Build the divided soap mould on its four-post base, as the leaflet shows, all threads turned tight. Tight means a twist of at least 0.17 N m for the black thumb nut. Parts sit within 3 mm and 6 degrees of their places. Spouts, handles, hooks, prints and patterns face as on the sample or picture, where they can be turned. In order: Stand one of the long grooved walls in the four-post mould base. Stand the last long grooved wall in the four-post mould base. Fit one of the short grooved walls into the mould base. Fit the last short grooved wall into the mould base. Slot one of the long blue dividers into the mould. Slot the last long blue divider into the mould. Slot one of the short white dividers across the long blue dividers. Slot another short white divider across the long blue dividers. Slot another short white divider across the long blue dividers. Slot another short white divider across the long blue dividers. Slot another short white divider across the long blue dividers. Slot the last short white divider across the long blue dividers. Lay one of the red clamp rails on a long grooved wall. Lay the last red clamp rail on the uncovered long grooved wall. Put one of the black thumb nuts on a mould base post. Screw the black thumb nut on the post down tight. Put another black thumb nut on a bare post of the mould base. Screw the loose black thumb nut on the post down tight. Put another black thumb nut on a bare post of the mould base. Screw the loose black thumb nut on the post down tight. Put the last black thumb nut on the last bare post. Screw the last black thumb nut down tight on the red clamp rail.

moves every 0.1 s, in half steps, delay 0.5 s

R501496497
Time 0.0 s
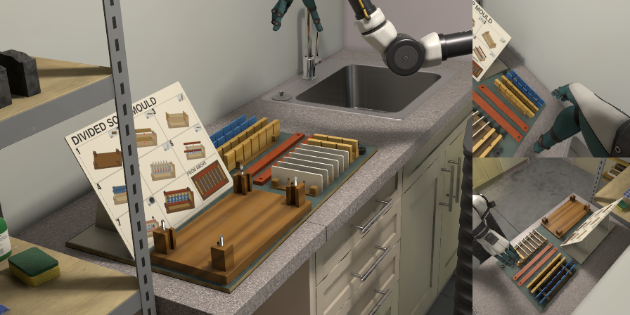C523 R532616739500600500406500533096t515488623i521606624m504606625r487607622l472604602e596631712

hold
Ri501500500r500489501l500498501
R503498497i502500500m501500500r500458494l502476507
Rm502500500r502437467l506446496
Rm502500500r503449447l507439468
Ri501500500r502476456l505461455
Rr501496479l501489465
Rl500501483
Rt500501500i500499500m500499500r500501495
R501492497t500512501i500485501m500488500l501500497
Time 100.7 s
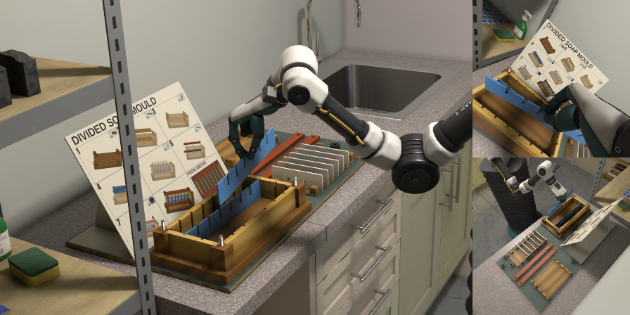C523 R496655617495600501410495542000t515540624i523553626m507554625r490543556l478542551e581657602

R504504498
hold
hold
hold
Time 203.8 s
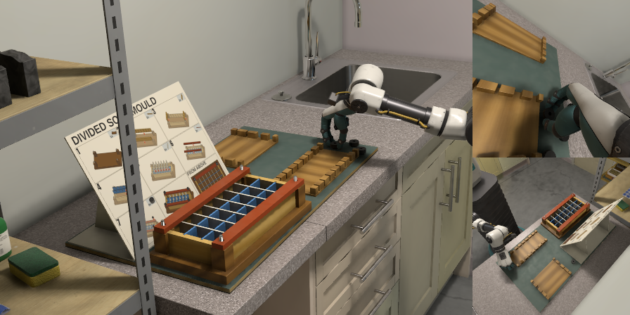C523 R555695729500600500440500580018t515530624i525562626m507563625r490540562l479540556e640668676

R506438504500460500500
R505436502500460500500i498492497r499501499l500501499
R505432502500460500500
R505432502500460500500m500494497l500501499
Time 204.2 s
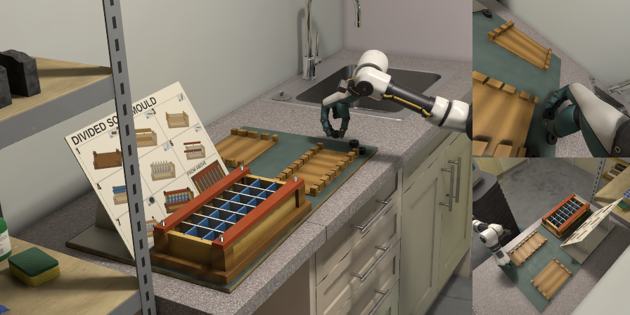C523 R555688730500600501427500568018t515529625i525562626m506563625r491540559l479540554e642667682

R504442500500466500500t502515495i498491497m500493497r500501499l500501499
R504456498500474500500
R503472497498484501500t502516495r500502499
hold
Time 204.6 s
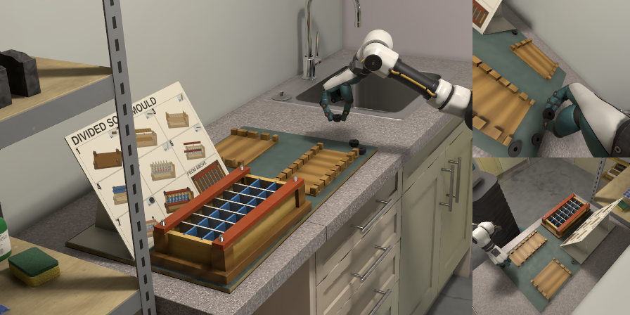C523 R557675731500600501409500543018t515530625i525562626m506563625r490540557l479541552e644663692

hold
R501498497500500500500
hold
hold
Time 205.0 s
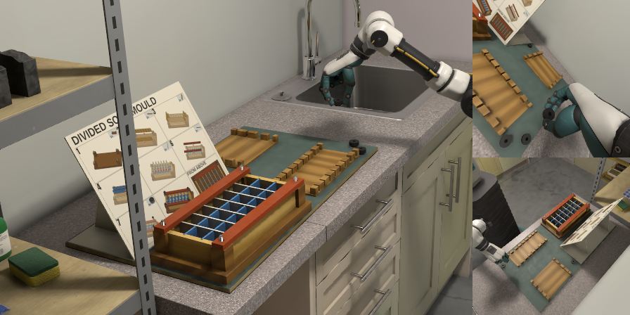C523 R557665731500600501402500522018t515529624i524562626m506563625r490542556l478542551e645658701

R501496497 B502499505
B505499514
B509498524
B513497534
B516495543
B519495551
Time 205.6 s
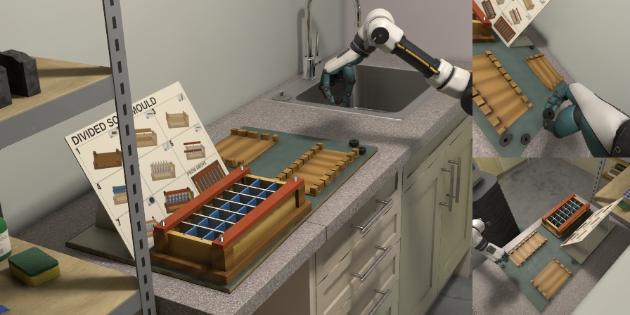C523 R557665731500600500402500520018t515530624i524562626m506563625r490543556l478542551e645657702

B522495559
B525495567
B527494573
B529493577
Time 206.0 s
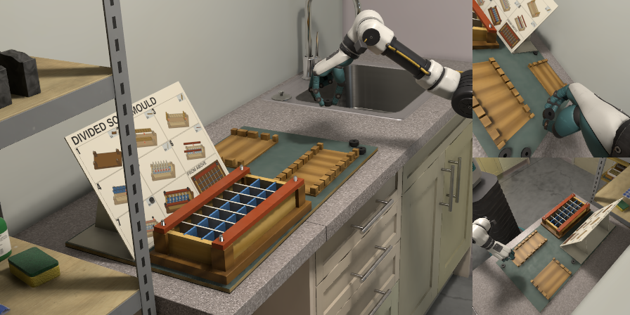C523 R547664726500600500401499514018t515529624i524562626m506563625r490543556l478542551e636657702

B530493579
B531494582
B531494584
B531493584
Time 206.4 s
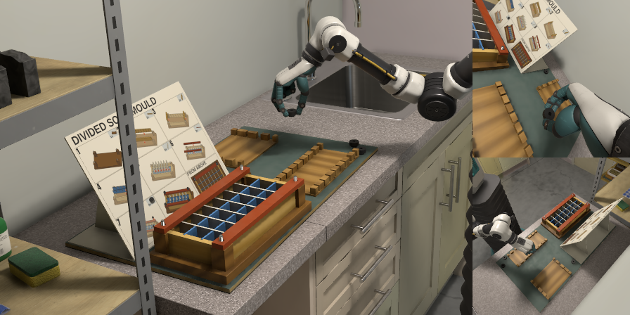C523 R521665708500600500400500497018t515530624i524562626m506563625r490543556l478542551e613657700

B531493581
B530494579
B528494574
B526494569
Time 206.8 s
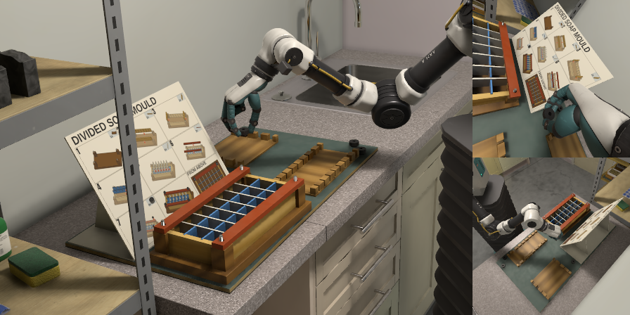C523 R490665677500600500403500474018t515530624i524562626m506563625r490543556l478542551e581657690

B523495563
B521496556
B518496548
B515496540
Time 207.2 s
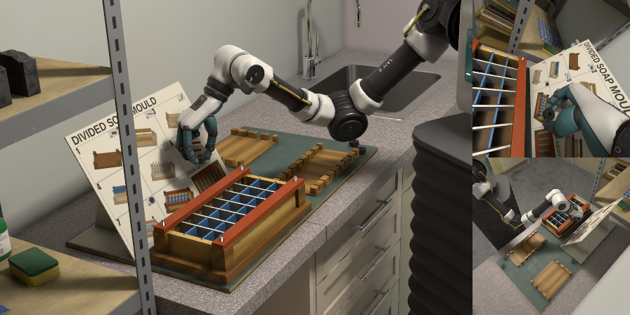C523 R466665638500600500412500452018t515530624i524562626m506563625r490543556l478542551e552657673

B511497530
B507498520
B503499510
hold
